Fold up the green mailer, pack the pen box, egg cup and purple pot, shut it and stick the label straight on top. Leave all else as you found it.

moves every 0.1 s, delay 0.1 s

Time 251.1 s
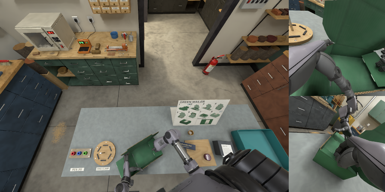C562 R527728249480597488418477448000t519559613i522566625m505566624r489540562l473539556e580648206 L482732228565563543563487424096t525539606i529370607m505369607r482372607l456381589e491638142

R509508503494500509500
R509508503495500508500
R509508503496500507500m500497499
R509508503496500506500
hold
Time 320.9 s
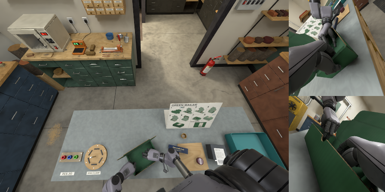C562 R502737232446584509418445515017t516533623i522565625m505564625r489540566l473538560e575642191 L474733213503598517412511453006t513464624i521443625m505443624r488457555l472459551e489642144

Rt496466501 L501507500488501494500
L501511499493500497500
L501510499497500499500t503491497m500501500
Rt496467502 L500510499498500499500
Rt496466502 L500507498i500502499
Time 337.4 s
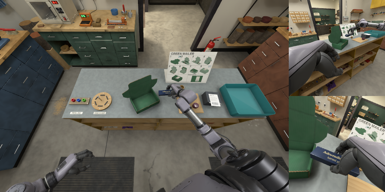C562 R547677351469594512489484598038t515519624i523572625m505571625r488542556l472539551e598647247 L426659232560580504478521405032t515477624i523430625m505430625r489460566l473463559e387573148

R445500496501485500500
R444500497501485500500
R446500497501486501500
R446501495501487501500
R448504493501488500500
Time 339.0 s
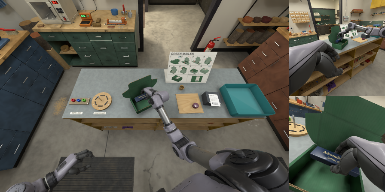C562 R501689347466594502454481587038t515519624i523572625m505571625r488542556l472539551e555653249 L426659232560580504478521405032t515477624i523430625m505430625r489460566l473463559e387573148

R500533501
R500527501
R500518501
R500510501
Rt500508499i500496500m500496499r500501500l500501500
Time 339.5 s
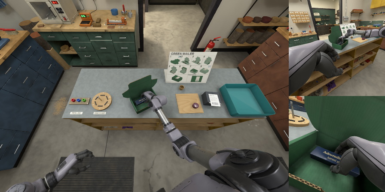C562 R501704347466594502454481587038t515519624i523572625m505571626r488542556l472539551e555652250 L426659232560580504478521405032t515477624i523430625m505430625r489460566l473463559e387573148

Rt500503500i500499500m500498500r500501500
Rt500499500i500501500m500500499r500499500l500499500
Rm500501500r500499500l500499500
Rt500499500i500501500
Rt500499500i500501500m500501500
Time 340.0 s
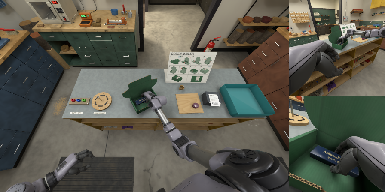C562 R501704347466594502454481587040t515518624i523574625m505573626r488542556l472539551e555652250 L426659232560580504478521405032t515477624i523430625m505430625r489460566l473463559e387573148

Rt500496500i500503500m500503500
Rt500494500i500505500m500508499r500499503l500499502
Rt500494500m500508499r500499505l500499505
Rt500494500m500507499r500498506l500498505
Rm500505499r500499506l500499505
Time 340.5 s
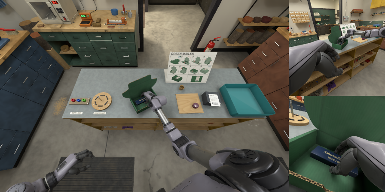C562 R501704347466594502454481587050t515514624i523579625m505579625r489541560l473538555e555652250 L426659232560580504478521405032t515477624i523430625m505430625r489460566l473463559e387573148

hold
Rm500502500r500500503l500500502
Rt499499500l500500502
Rt499502500i500499500
R500500500t500507500i500497500m500498500r500500499l500501500
R500495500t500511499i500495500m500495500r500500497l500500497
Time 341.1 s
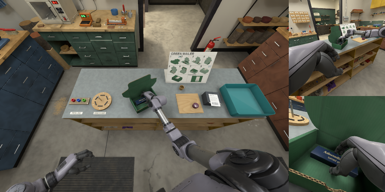C562 R501704347466594502454481587052t515514624i523578625m505583625r489540566l473537560e555652250 L426659232560580504478521405032t515477624i523430625m505430625r489460566l473463559e387573148

R500486499t500499500i500501500m500497501r500500501l500501500
R502467497i500503500l500500501
R506451496500499500500r500500502
R520453500500498498500t500495500i500504500m500503500
R535465508501497497500t500493500i501507500m500506500
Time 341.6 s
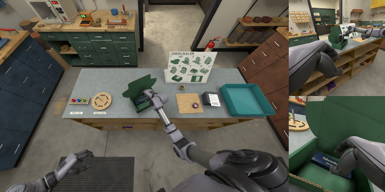C562 R503688346466594502453481586050t515515624i523579625m505580626r489540566l473538559e559653249 L426659232560580504478521405032t515477624i523430625m505430625r489460566l473463559e387573148

R547481515501496495500t500493500m500506500
R553495519500496494500
R554501521501496495500i500502500
R554502521501495494500i500501500
R555501521501495494500
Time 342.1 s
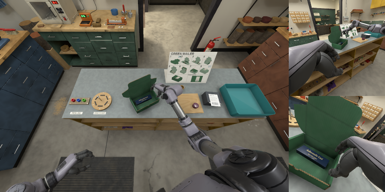C562 R530681355475597502446484582064t515507624i524586625m505586626r489540566l473538559e586647260 L426659232560580504478521405032t515477624i523430625m505430625r489460566l473463559e387573148

R555500522501496494500
R555501521501496494500
R554502521501496494500
R553502521502496494500
R554502521502495494500
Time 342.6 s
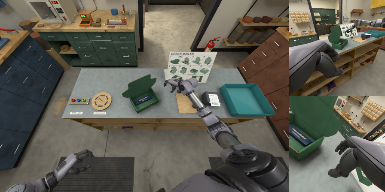C562 R561682367487599502437490577064t515507624i524586625m505586626r489540566l473538559e607634271 L426659232560580504478521405032t515477624i523430625m505430625r489460566l473463559e387573148

R554505520501496494500
R554509521501497495500
R550518519501497496500
R544524517501498497500
R526518510500499498500
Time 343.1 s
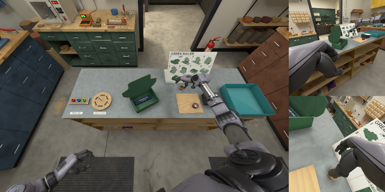C562 R590688378495600504431494572064t515507624i524586625m505586626r489540566l473538559e608625283 L426659232560580504478521405032t515477624i523430625m505430625r489460566l473463559e387573148

R508507503
hold
hold
hold
hold
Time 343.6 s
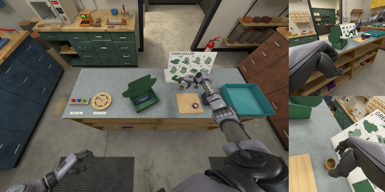C562 R595691380496600504431495572064t515507624i524586625m505586626r489540566l473538559e606624285 L426659232560580504478521405032t515477624i523430625m505430625r489460566l473463559e387573148

R501517501
R502531503500499500500
R500529502
R500520501
R500511500
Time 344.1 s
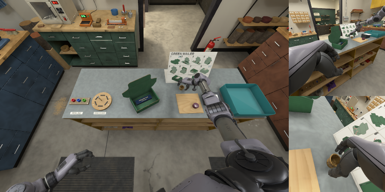C562 R595703380496600503430495571064t515507624i524586625m505586626r489540566l473538559e597623292 L426659232560580504478521405032t515477624i523430625m505430625r489460566l473463559e387573148

hold
hold
Rt500503500i500498500m500498500
Rt500506500i500495500m500495500
Rm500495500
Rt500505500i500495500m500495500
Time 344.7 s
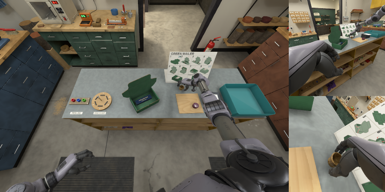C562 R595704381496600504430495571055t515512624i524582625m505582626r489540566l473538559e596622293 L426659232560580504478521405032t515477624i523430625m505430625r489460566l473463559e387573148

Rt500504500i500495500m500495500
Rt500504500i500495500m500494500
Rt500504500i500495500m500494500
Rt500504500i500495500m500494500
Rt500504500i500495500m500494500
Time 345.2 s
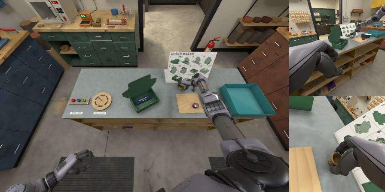C562 R595704381496600504430495571041t515518624i523574625m505573626r489540566l473538559e596622293 L426659232560580504478521405032t515477624i523430625m505430625r489460566l473463559e387573148

Rt500504500i500495500m500494500
Rt500504500i500495500m500494500
Rt500499500i500495500m500500499
Rt500502500i500499500m500498499
Rt500507499i500499499m500496498r500500499l500500499
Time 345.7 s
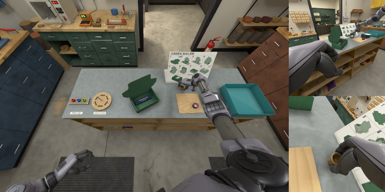C562 R595704381496600504430495571036t515518625i522569626m505569625r489540566l473538559e596622293 L426659232560580504478521405032t515477624i523430625m505430625r489460566l473463559e387573148

Rt501513498i500497499m500494499r500500497l500500497
Rt501513498i500496499m500494498
Ri500495499m500493498r500500497l500500498
Ri500494499m500492498r500500497l500500498
Rt501512498r500500497l500500498
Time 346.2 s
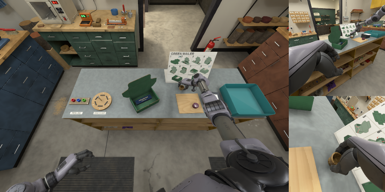C562 R595704380496600503430495571033t515521624i522569625m505568625r489540562l473538556e596622293 L426659232560580504478521405032t515477624i523430625m505430625r489460566l473463559e387573148

Rr500500497l500500498
Rt501513498r500501497l500501498
R501497500r500501497l500501498
R501483500t501514497l500501498
R500466500
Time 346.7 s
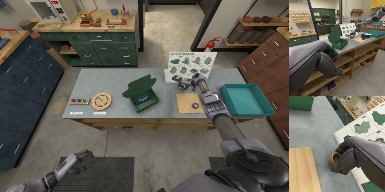C562 R595701381496600503430495571033t515521625i522569625m505568626r488541557l473539553e598624291 L426659232560580504478521405032t515477624i523430625m505430625r489460566l473463559e387573148

R498452499500499500500r500501499l500501498
R493448496500497500500
R476460488500491500500
R460478479500485500500r500501499l500501500
R451492474500482501500
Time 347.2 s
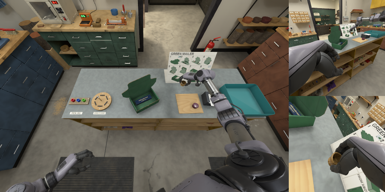C562 R585679375497600503422496562033t515521624i522569625m505568626r488542556l472540551e612623280 L426659232560580504478521405032t515477624i523430625m505430625r489460566l473463559e387573148

R449498474500481501500
R448500474500481501500
R448501474499480501500
R448501473499480500500
R448500474500481500500
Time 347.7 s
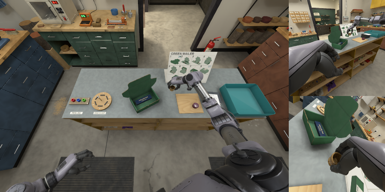C562 R557679361496600502405495530033t515521624i522569625m505568626r488543556l472540551e603632277 L426659232560580504478521405032t515477624i523430625m505430625r489460566l473463559e387573148

R447500474500481501500
R447500475499480501500
R448500476499481500500
R448499476500481500500
R447500474500482500500
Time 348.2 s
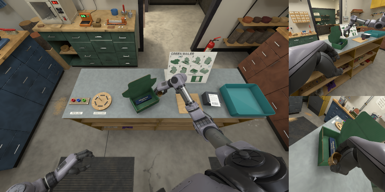C562 R528679346495600500400495494033t515521624i522569625m505568626r488543556l472540551e580642275 L426659232560580504478521405032t515477624i523430625m505430625r489460566l473463559e387573148

R449501475499485500500
R447502474499486500500
R449505475500488500500
R455515483500491500500
R464524493500493500500
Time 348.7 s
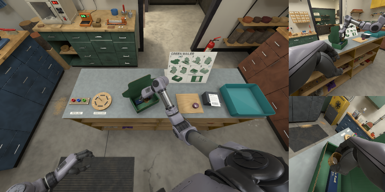C562 R501682334495600498405495470033t515521624i522569625m505568626r488543556l472540551e552645270 L426659232559580504478521405032t515477624i523430625m505430625r489460566l473463559e387573148

R479517498
R494505499
hold
hold
R501513500
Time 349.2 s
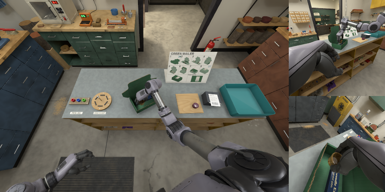C562 R495687333495600499406495467033t515521624i522569625m505568626r488543556l472540551e547644270 L426659232560580504478521405032t515477624i523430625m505430625r489460566l473463559e387573148

R501527500
R502532498
R501528499
R501522499
R501514500
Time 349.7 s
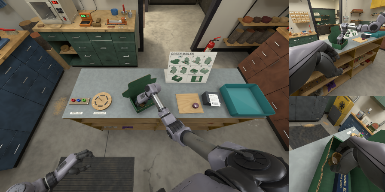C562 R496701333495600498406495467033t515521624i522569625m505568626r488543556l472540551e547644270 L426659232560580504478521405032t515477624i523430625m505430625r489460566l473463559e387573148

R500507500
R500502500500500500500t500510498i500495499m500494498
Rt500503500i500498500m500498500
Rt500499500i500501500m500501500
hold
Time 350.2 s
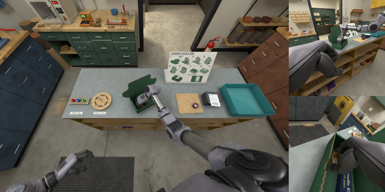C562 R496703333495600498406495467035t515520625i522570625m505569626r488543556l472540551e547644270 L426659232560580504478521405032t515477624i523430625m505430625r489460566l473463559e387573148

Rt500499500i500501500m500501500
Ri500501500m500501500
Rt500497500i500503500m500503500
Rt500494500i501507500m500508500r500499503l500499502
Rt500492500i501510500m500511499r500498506l501498505
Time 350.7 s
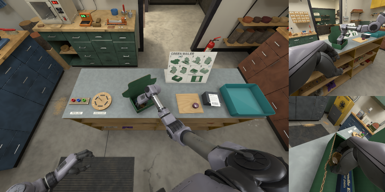C562 R496703333495600498406495467042t515516624i523574625m505573626r488542556l472540551e547644270 L426659232560580504478521405032t515477624i523430625m505430625r489460566l473463559e387573148

Ri501508500m500509499r500497506l501498506
Rt500497500r500499506l500499505
Rr500500504l500499503
Rr500500503
Rt500501500l500500501
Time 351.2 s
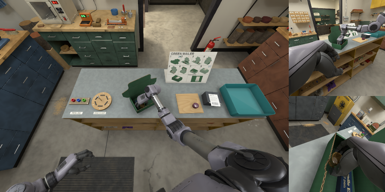C562 R496703333495600498406495467056t515511624i524582625m505582625r489540566l473538559e547644270 L426659232560580504478521405032t515477624i523430625m505430625r489460566l473463559e387573148

Rl500500501
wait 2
R500494500
R500485500
R501465500
R505449500t500498500i500502500m500502500
R523454500t500496500i500504500m500504500
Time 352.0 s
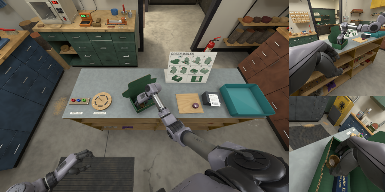C562 R497692332495600499406495467056t515511625i524582625m505582625r489540566l473538559e548645269 L426659232560580504478521405032t515477624i523430625m505430625r489460566l473463559e387573148

R543469500499501500500
R557486499
R562496499499501500500i500501500
R564501499500502500500
R564502500500502500500
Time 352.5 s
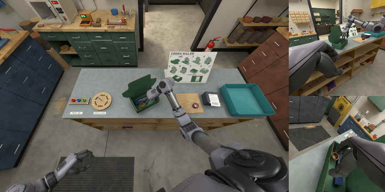C562 R523681332495600499405495468063t515508625i524586625m505586625r489540566l473538559e579645269 L426659232560580504478521405032t515477624i523430625m505430625r489460566l473463559e387573148

R563502500
R563501500499501500500
R564501499499502500500
R563502499
R563502499500501500500
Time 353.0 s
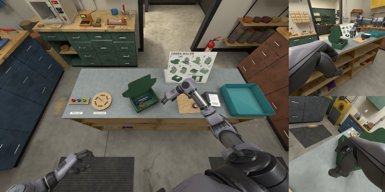C562 R558681332495600498404495471064t515507625i524586625m505586625r489540566l473538559e616628269 L426659232560580504478521405032t515477624i523430625m505430625r489460566l473463559e387573148

R564501500500502500500
R563501500
R562502499500501500500
R561504499500501500500
R562508499500502500500
